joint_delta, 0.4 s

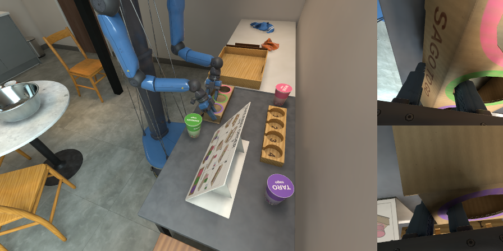R joints -33 0 90 -11 -57 17, 492 12 40, 54 15 -83, -33 94 -4, 24. L joints 0 -13 106 24 -86 -73, 382 127 45, 13 -40 -91, 95 31 0, 46. Torso joints 765. Base. Camera 925 -658 792, -49 50 -72, 76 65 -6

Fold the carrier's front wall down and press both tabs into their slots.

R501499501507498492490 L494499497494517503483 B500500500
